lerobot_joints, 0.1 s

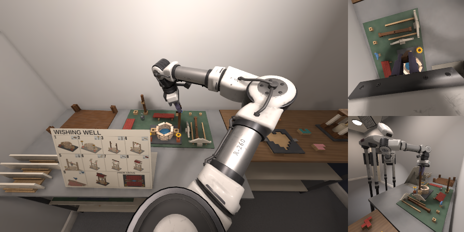R joints 47 114 -90 104 -79 101 -35, 722 -14 238, 1 -35 -94, -100 -1 0, 14. Torso joints 666. Base. Camera 252 2 642, 72 2 -70, 3 -100 0
{"j1.pos": 46.7, "j2.pos": 113.7, "j3.pos": -90.5, "j4.pos": 103.8, "j5.pos": -78.7, "j6.pos": 100.7, "j7.pos": -35.4, "grip.pos": 13, "t1.pos": 666.3, "forward.pos": 0.0, "left.pos": 0.0, "turn_left.pos": 0.0}

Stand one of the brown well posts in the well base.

{"j1.pos": 47.1, "j2.pos": 113.3, "j3.pos": -91.1, "j4.pos": 104.5, "j5.pos": -79.1, "j6.pos": 100.2, "j7.pos": -34.6, "grip.pos": 0, "t1.pos": 666.4, "forward.pos": -0.1, "left.pos": 0.0, "turn_left.pos": 0.0}
